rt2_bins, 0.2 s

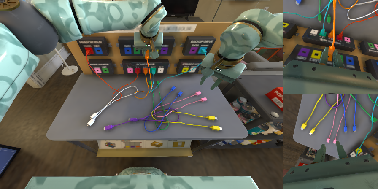R 450 -281 178, 14 -14 -98, 68 73 -1, 34. L 622 -26 217, 50 1 -87, -1 100 0, 16. Base. Head 0 51. Camera 155 0 476, 63 0 -78, 0 -100 0

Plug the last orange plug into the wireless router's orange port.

0 128 128 128 128 128 128 176 133 128 127 128 128 128 255 128 128 128 128 128
